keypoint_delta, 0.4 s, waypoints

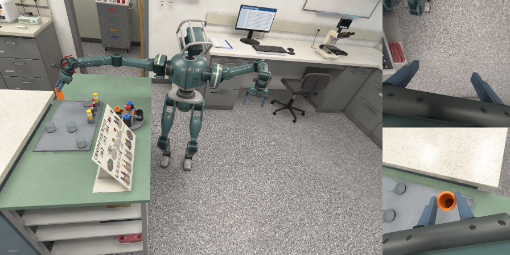R -805 866 1269, -51 79 -34, -57 -1 82, 38. L 514 749 1162, 0 100 0, 99 0 -10, 110. Base. Camera 1034, 9 65 75, 99 -13 0

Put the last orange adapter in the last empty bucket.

R610472504561501478542501428 L500500500 B500500500
